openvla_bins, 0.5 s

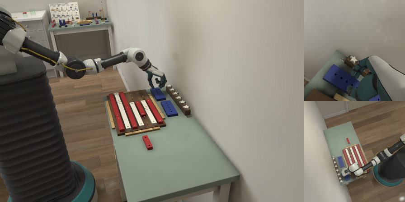R 26 -82 1379, 3 87 49, 96 -16 23, 26, tips 16 27 123, 23 68 125, 6 68 124, -10 40 65, -21 39 59. Base. Camera 663, -4 -87 -49

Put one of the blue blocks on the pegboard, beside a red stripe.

131 137 135 128 128 128 42 128 131 128 128 127 128 128 126 128 128 128 127 128 128 128 128 128 128
